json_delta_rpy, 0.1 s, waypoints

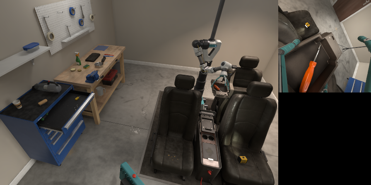R 577 78 628, 68 -9 -73, 26 -90 35, 175, tips 0 -102 194, 108 63 182, -99 61 189. Base. Camera 2256 -698 1748, -79 -11 -60, -13 99 0

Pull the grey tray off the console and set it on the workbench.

{"arm": {"position": {"x": -0.7, "y": -0.3, "z": 17.0}, "rotation": {"roll": -0.1, "pitch": 0.3, "yaw": -0.1}, "thumb": {"thumb_x": 0.0, "thumb_y": 20.3, "thumb_z": 5.6}, "index": {"index_x": 0.0, "index_y": 0.1, "index_z": -0.1}, "middle": {"middle_x": 18.6, "middle_y": -20.0, "middle_z": 10.6}}}
